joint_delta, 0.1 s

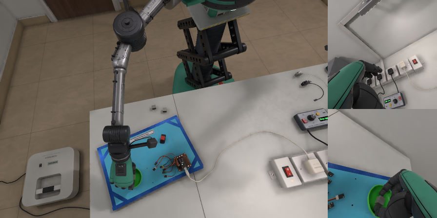R joints 74 68 -78 47 90 -38 1, 571 -655 31, 0 0 -100, 92 -39 0, 11, tips 15 29 124, 16 66 125, 7 45 64, -10 42 56, -22 41 51. L joints 112 18 -76 88 -114 94 -114, 564 -20 342, 0 0 -100, -100 0 0, 96, tips 15 12 123, 21 -106 124, 4 -106 125, -13 -107 122, -28 -104 102. Torso joints 202. Base. Camera 665 -532 687, -42 12 -90, 37 93 -5

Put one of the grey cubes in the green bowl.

R499499500498501501499509t500493501i499504500m500500505r500499505l501499504 L500499500499500500500500
